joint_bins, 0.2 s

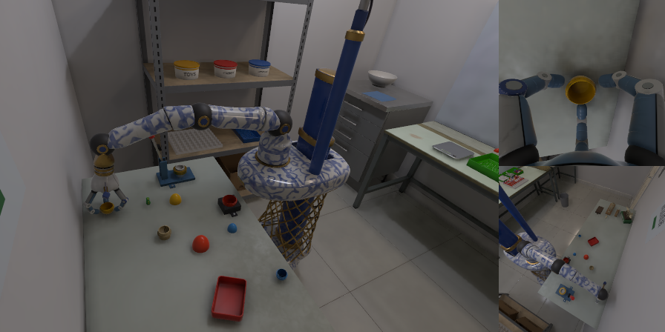R joints 3 74 1 35 3 64 27, 743 -10 802, 13 7 -99, 85 -52 7, 56, tips 0 -36 137, 31 18 137, -31 18 137. Torso joints 498. Base. Camera 682 832 1527, -43 -71 -56, -88 45 11

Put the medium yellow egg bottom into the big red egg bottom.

128 128 128 128 128 128 128 96 128 130 126 126 127 126 130 127 126 128 128 128 128
